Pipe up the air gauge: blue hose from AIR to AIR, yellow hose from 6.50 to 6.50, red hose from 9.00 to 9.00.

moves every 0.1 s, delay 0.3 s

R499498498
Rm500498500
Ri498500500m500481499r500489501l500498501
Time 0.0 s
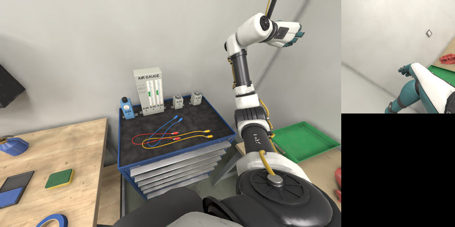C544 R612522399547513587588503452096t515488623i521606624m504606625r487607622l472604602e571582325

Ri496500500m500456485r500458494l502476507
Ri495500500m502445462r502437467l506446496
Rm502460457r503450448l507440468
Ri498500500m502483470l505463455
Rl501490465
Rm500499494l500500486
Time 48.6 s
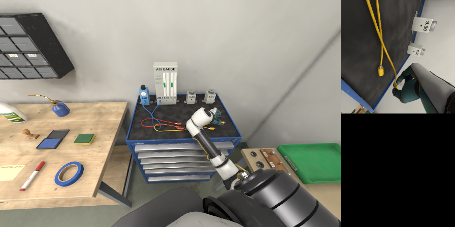C544 R574630368586550494494524597003t515534624i516558625m507544564r490543557l478541552e564629281

R522488533480477501500t501515495i502486494
R519489531481476503500t501516495
R516490529483475504500
R512491526486474507500
R508491524489473509500
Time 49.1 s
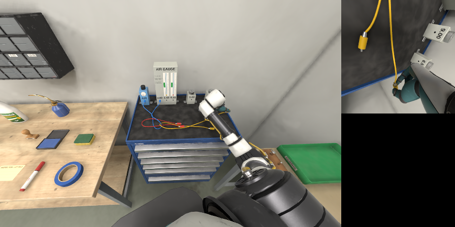C544 R587624386589545508464558573002t514534624i516557625m507545563r490543556l478542551e577614297

R504490521492472511500
R500491519495472512500
R496490516498472514500
R492490514500474515500
R489488511503475516500
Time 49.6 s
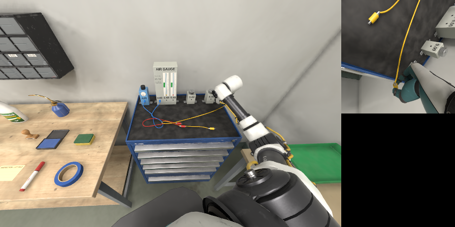C544 R591621400571561535430563534002t514535624i516558625m507545563r490543556l478542551e587598304

R486487509506476517500
R484486506508479517500
R483485505510482518500
R483486503511486519500
R485489502511490519500
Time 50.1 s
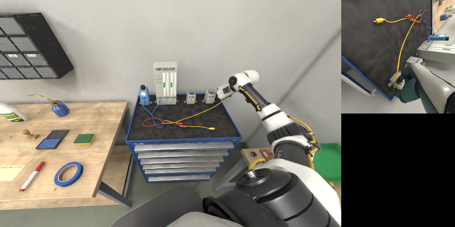C544 R585616408532572562409541499002t514535624i516558625m507545563r490543556l478542551e596584304

R488497500510495519500
R492507498507500518500
R497522496502505514500
R500533495498507509500t501512496i502487496r500501500
R498532498496506505500t500507498i501492498
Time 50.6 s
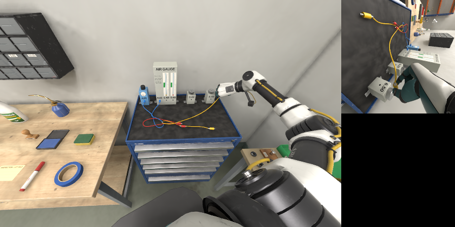C544 R576612411497563577402511487002t514535624i516558625m507545563r490543556l478542551e602572300

R495522502496504502500t500506498i501493498
R493511504497502500500m500499501r500500501l500499501
R493505503
R495500502t501507498r500499501
R498499500500501500500
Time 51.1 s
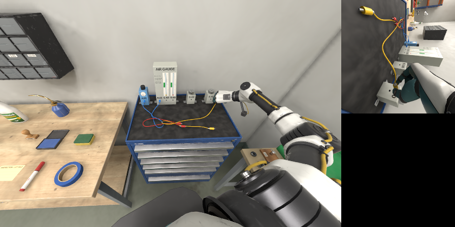C544 R575625411496566575400499496003t514534624i516558626m507545563r490543556l478542551e601578299

hold
hold
R499498498
hold
hold
hold
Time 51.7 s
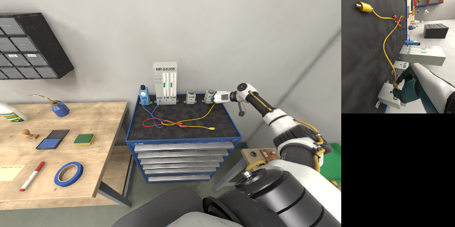C544 R574626412497566575400499497003t514534624i516558626m507544564r490542557l478541552e599583300

hold
R499498498
R499498497
hold
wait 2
R499500500t501511497i502490497
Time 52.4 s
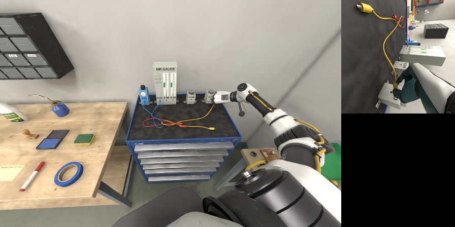C544 R574627412497566575400499497003t514534624i516558626m507544564r490542557l478541552e599582300

R499503501t501513496i502488496
R499507503i502487496r499501499
R499509505m499501499l501501499
R499509507499500499500t502513496
R498508508
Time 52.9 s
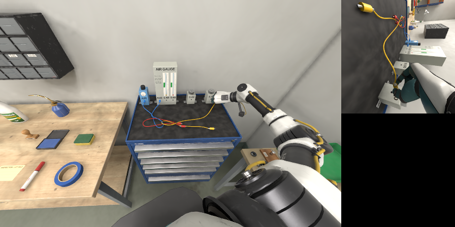C544 R574627412497566575400499497002t514534624i516558626m507544564r490542557l478541552e599583300

R498505508
R498503507
R499500506
R499499504
R499497503
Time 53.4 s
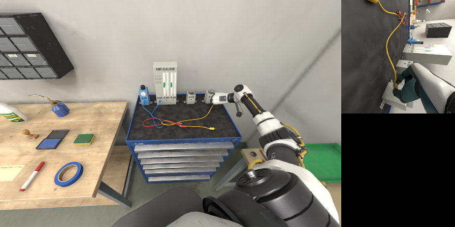C544 R574632416497567574400500497002t513534624i516558626m506545563r489543556l478542551e591590304

R499498503500501500500
R499498503
R499498502
R499497502
R499498502
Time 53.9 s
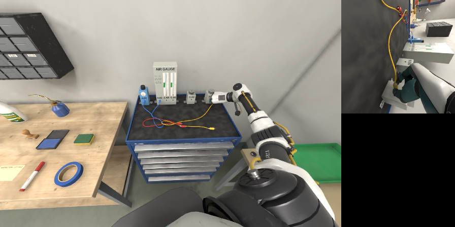C544 R574633420498567574400500497002t513534624i516558626m506545563r489543556l478542551e587592308

R499498502
R499498501t502514496i502486495
R499498501t502517494i503483493
Rt503520493i504480492
Rt503523491i504478490
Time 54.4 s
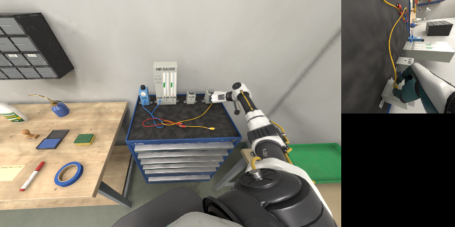C544 R574633421498567574400500497002t514534624i516558626m506545563r489543556l478542551e584592311

Rt503525489i502476488
Rt504528488i500474486
hold
Rt506527489i504474487
hold
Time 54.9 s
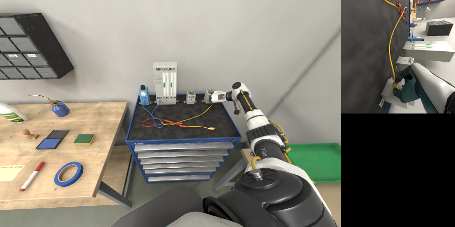C544 R574633422498567574400500497001t513535624i518557626m506545563r489543556l478542551e584592311

Rt507531486i505471485
Rt507533484i506469483
R498498501
R497498502t507533484
R498497503501499500500
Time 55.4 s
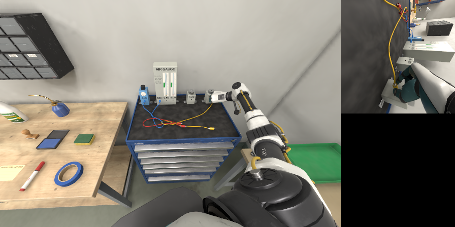C544 R574633422498567574400500497001t513535624i517557625m506545563r489543556l478542551e584592311

R499498504
R499498505500498500500
R499498506
R499498506
R499499506501499499500
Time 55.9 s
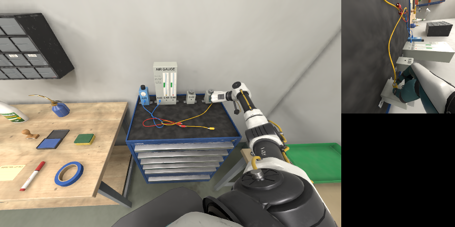C544 R574633422497567574400500496001t515535624i516557625m506545563r489543556l478542551e583592313

R500499507
R500499508501499500500
R499499508
R499499509i507468482
R500499509501500499500
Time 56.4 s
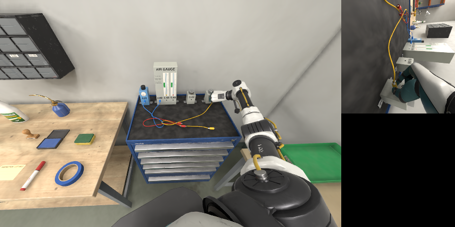C544 R574633424495567574400500493000t518536624i516557625m506545563r489543556l478542551e579591317

hold
hold
hold
hold
R499501503
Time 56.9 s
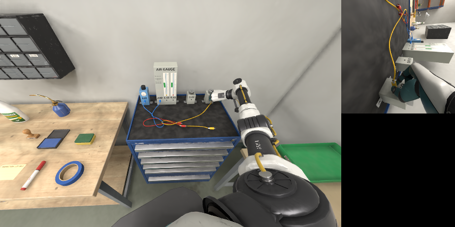C544 R574632426494567574400500492000t521537623i516557625m506545563r489543556l478542551e576588321

R499501501500502500500
R499501499500503500500
R498501497501504500500
R498501495
R498501495500502500500
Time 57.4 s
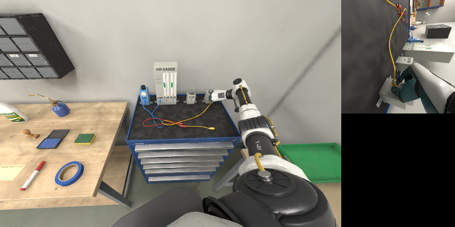C544 R574632425494567574400500493000t521537623i516557625m506545563r489543556l478542551e577589320

R498500495499502500500
R498500494
hold
hold
hold
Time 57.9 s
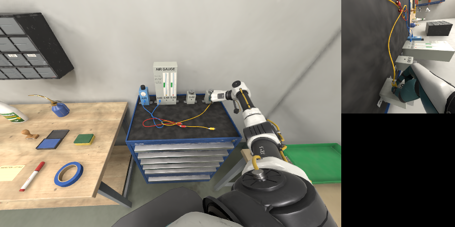C544 R574632423498567574400500497000t519536623i516557625m506545563r489543556l478542551e581592313

hold
R499500496t501522491i504478490
Rt500505498i501495498
Rt500499500i500501500
Rt500497500i499503500
R499499497t500494500i499506500m500500501r500499501l500500501
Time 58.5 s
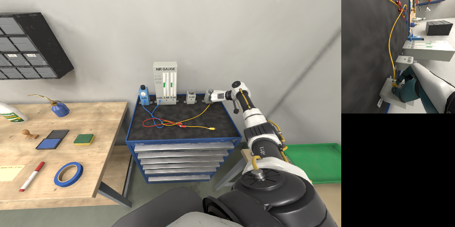C544 R574633423498567574400500497000t519536624i516557625m506545563r489543556l478542551e582592312

Rt499494500i499506499m500498504r500498503l500498504
Rt498496501m500497506r501497504l500499503
R499496498t498499500i500502500m500499505r500499506l501498505
R499491496t498500500m500500503r500499504l500500503
R499485494m500500502r500500504l500500503
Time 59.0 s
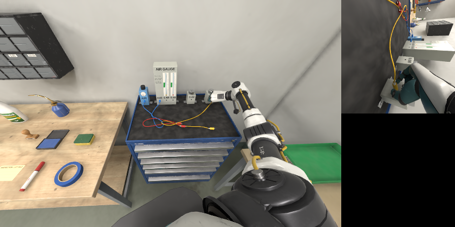C544 R574633423498567574400500497010t518529624i515564625m506544565r490542558l478541553e582592313

R500479490501501500500i500499500m500500502l500500502
R500474487502502500500m500500502r500500502
R501473483m500500502r500500502
R500474481m500500502r500500501l501500501
R499478482500499500500m500500502
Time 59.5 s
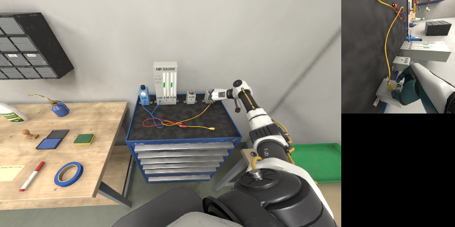C544 R574627421499567575400500498011t515528624i515566625m506543570r490540565l478540558e586591310

R498483484499498500500m500500502l500499501
R499490490m500501502l500499501
R499495496
hold
hold
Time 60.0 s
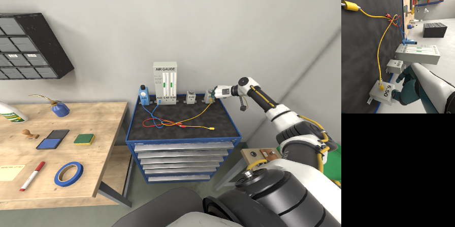C544 R574617413498567575400500497011t515528624i515566625m506542573r490540566l478539559e600579301

B499500501
B494501511
B484502528
R499497496500500500500 B474503545
B468503555
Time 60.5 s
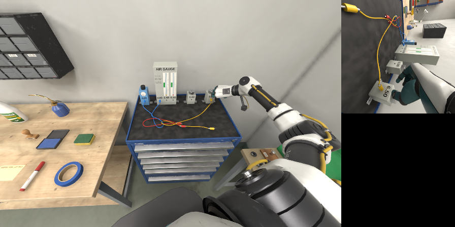C544 R574617413498567574400500497011t515528624i515566625m506543574r490540566l478539560e601578300

B468503556
B472503548
R500500501 B481503533
hold
hold
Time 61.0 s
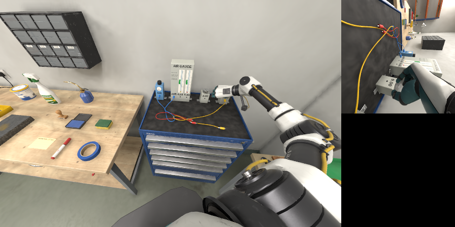C544 R574616413498567575400500497011t515528624i515566625m506543574r490540566l478539560e602577301

hold
hold
hold
hold
hold
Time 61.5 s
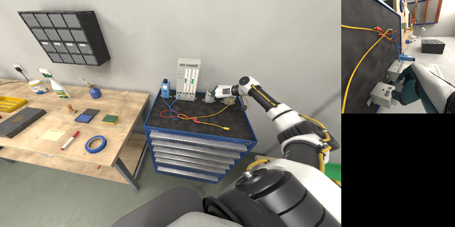C544 R574617413498567574400500497011t515528624i515566625m506543574r490540566l478539560e600578300

hold
hold
hold
R498499496497501499500
R498500493495502497500
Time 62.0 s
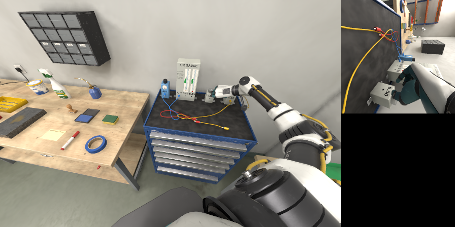C544 R574617413498567574400500497011t515528624i515566625m506543574r490540566l478539560e601578301

R498501490491503495500
R498502487488504494500
R498503484486508492500
R498504482484511490500
R499504480484514489500
